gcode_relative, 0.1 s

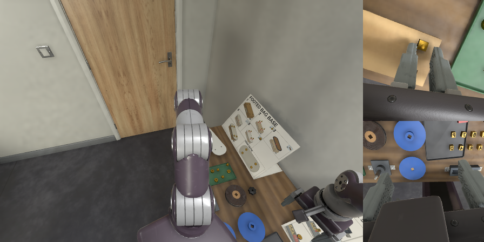R 349 33 341, 0 0 -100, 0 -100 0, 94. L 262 499 66, 29 1 -96, 1 -100 -1, 21. Base. Head 65 46. Camera -24 76 890, 29 62 -72, 90 -43 0

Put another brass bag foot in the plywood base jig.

T2 G91 G1 X11.1 Y-16.6 Z5.1 A0.0 B0.0 C-0.4 S21.2
